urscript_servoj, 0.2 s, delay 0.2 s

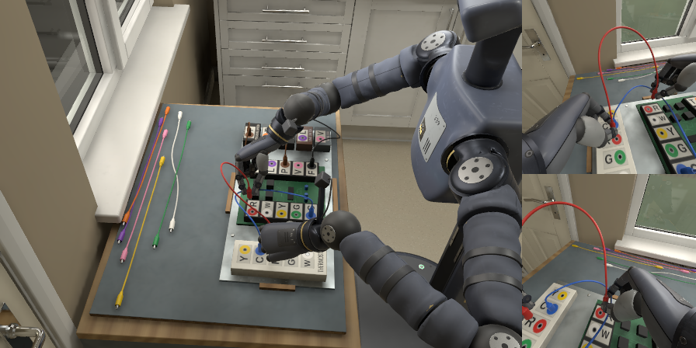R joints 54 11 -55 108 30 -85 80, 526 95 114, 0 51 -86, 100 -1 0, 0, tips 15 38 124, 15 60 126, 7 45 63, -10 43 57, -22 41 51. L joints 56 83 -60 134 61 -48 78, 459 233 114, 8 -51 -86, -99 -15 0, 0, tips 16 -38 124, 15 -59 127, 6 -45 63, -10 -43 56, -22 -42 51. Torso joints 632. Base. Camera 444 889 977, 5 -70 -71, -100 -8 1
servoj([0.9416, 0.1932, -0.9567, 1.8818, 0.5158, -1.4900, 1.3909]) # right
rq_move(255) # right
set_thumb([0.015, 0.038, 0.124]) # right
set_index([0.015, 0.060, 0.126]) # right
set_middle([0.007, 0.045, 0.063]) # right
set_ring([-0.010, 0.043, 0.057]) # right
set_little([-0.022, 0.041, 0.051]) # right
servoj([0.9713, 1.4529, -1.0500, 2.3317, 1.0644, -0.8359, 1.3604]) # left
rq_move(255) # left
set_thumb([0.016, -0.038, 0.124]) # left
set_index([0.015, -0.059, 0.127]) # left
set_middle([0.006, -0.045, 0.063]) # left
set_ring([-0.010, -0.043, 0.056]) # left
set_little([-0.022, -0.042, 0.051]) # left
set_torso([0.632])
set_base([0.000, 0.000, 0.0000])

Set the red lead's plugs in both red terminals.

servoj([0.9084, 0.1887, -0.9870, 1.8798, 0.4753, -1.4646, 1.4048]) # right
set_thumb([0.016, 0.047, 0.121]) # right
set_index([0.017, 0.047, 0.122]) # right
set_ring([-0.010, 0.043, 0.056]) # right
set_little([-0.022, 0.042, 0.051]) # right
servoj([0.9268, 1.4378, -1.0788, 2.3453, 0.9643, -0.8126, 1.4189]) # left
rq_move(254) # left
set_thumb([0.017, -0.050, 0.120]) # left
set_index([0.018, -0.045, 0.122]) # left
set_ring([-0.010, -0.044, 0.055]) # left
set_little([-0.022, -0.042, 0.052]) # left
set_base([0.000, 0.000, -0.0003])
